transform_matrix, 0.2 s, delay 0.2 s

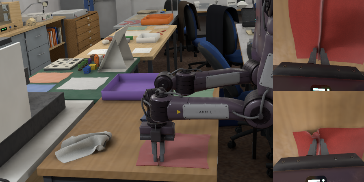R 453 -89 13, 0 1 -100, -100 -1 0, 12. L 453 104 13, 1 0 -100, -100 -1 -1, 12. Base. Camera 232 1300 618, 22 -93 -29, -98 -21 -7
right matrix: 0.010 -1.000 0.003 0.453 -1.000 -0.010 0.006 -0.089 -0.006 -0.004 -1.000 0.013; gripper: 0.012
left matrix: 0.010 -1.000 0.006 0.453 -1.000 -0.010 0.001 0.104 -0.001 -0.006 -1.000 0.013; gripper: 0.012
base: 0.000 0.000 0.000

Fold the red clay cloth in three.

right matrix: 0.010 -1.000 -0.005 0.448 -1.000 -0.010 0.000 -0.089 0.000 0.005 -1.000 0.011; gripper: 0.005
left matrix: 0.009 -1.000 0.004 0.448 -1.000 -0.009 0.002 0.104 -0.002 -0.004 -1.000 0.012; gripper: 0.005
